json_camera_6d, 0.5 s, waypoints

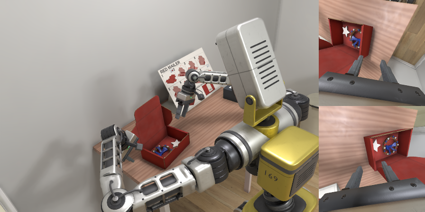R 107 48 1242, -25 92 30, -55 12 -83, 55. L -103 206 1059, 34 49 80, -52 81 -27, 49. Base. Camera 843, -12 -84 -53
{"right": {"position": [0.107, 0.048, 1.242], "rotation": [0.798, 0.371, -0.475, -0.548, 0.121, -0.827], "gripper": 0.055}, "left": {"position": [-0.103, 0.206, 1.059], "rotation": [0.781, 0.328, -0.532, -0.524, 0.808, -0.271], "gripper": 0.049}, "base": [0.000, 0.000, 0.000]}

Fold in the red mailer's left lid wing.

{"right": {"position": [0.132, 0.089, 1.267], "rotation": [0.781, 0.254, -0.571, -0.622, 0.237, -0.746], "gripper": 0.090}, "left": {"position": [-0.156, 0.164, 1.078], "rotation": [0.785, 0.424, -0.452, -0.527, 0.841, -0.126], "gripper": 0.000}, "base": [0.000, 0.000, -0.001]}
